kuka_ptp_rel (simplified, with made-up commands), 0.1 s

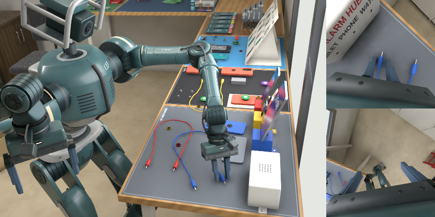R joints 149 70 -119 95 -69 115 -125, 374 -420 313, 0 -1 -100, -50 -86 1, 110. L joints 95 24 -111 83 -87 54 -166, 561 70 15, 22 -21 -95, -70 -72 0, 27. Torso joints 330. Base. Camera 936 -747 818, -50 69 -51, 83 55 -7

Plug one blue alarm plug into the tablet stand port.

L: GRIP(0.0)
